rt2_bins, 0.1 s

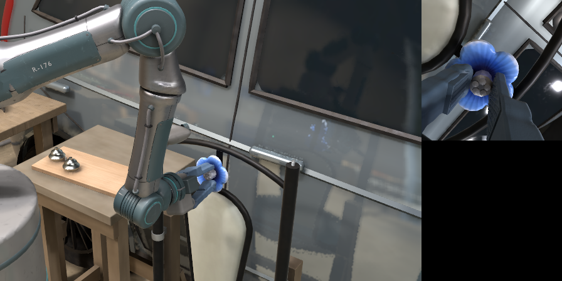R 384 -426 921, 90 -40 -15, 27 27 92, 23. Base. Camera -802 -616 1623, 88 14 -46, 17 -99 3

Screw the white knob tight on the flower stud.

0 127 126 128 165 112 121 255 128 128 128
